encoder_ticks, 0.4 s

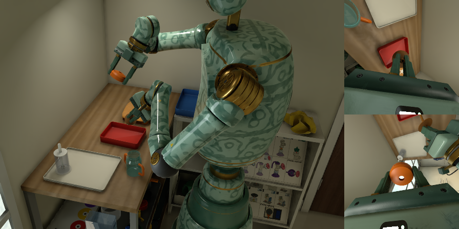R joints 73 28 -55 129 107 -136 -121, 438 -71 372, 50 22 -84, -85 34 -41, 56. L joints 42 8 -72 116 44 -110 -15, 392 -79 185, 55 -33 -77, 57 -53 63, 10. Torso joints 364. Base. Camera 256 1029 909, -2 -85 -53, -100 -1 5
2883,2363,1423,3521,3270,505,677,56,2526,2142,1227,3368,2552,801,1883,10,364,0,0,2048

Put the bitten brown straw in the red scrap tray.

2883,2363,1423,3521,3269,505,676,40,2370,2048,1276,3229,2264,993,2216,8,364,0,0,2048
